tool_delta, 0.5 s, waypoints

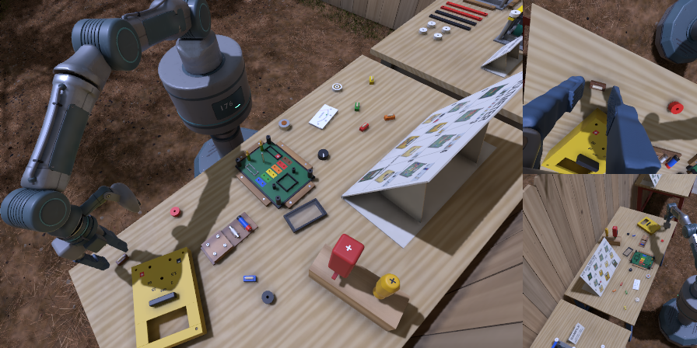R -448 649 225, 4 100 3, 68 -5 73, 41. Base. Camera 697, -11 84 54, 99 13 0

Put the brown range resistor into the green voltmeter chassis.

R487494528500500501500
